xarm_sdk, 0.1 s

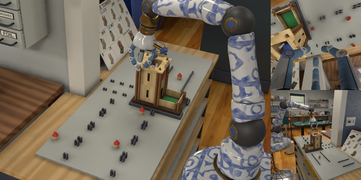R 510 -187 255, 14 0 -99, 72 68 10, 36, tips 0 -26 147, 22 13 147, -23 13 147. Base. Camera 62 980 991, 30 -77 -57, -92 -39 4
arm.set_servo_cartesian([509.6, -187.3, 255.1, 174.4, 5.4, 132.8])
arm.set_gripper_position(215)
arm.move_thumb(0.0, -25.9, 146.7)
arm.move_index(22.3, 12.9, 146.8)
arm.move_middle(-22.8, 12.8, 146.5)
base.move(0.0, 0.0, 0.0)

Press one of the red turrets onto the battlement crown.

arm.set_servo_cartesian([544.2, -143.3, 239.4, 172.8, 4.7, 124.9])
arm.set_gripper_position(216)
arm.move_index(22.6, 12.8, 146.8)
arm.move_middle(-23.1, 13.5, 146.6)
base.move(0.1, 0.0, 0.0)
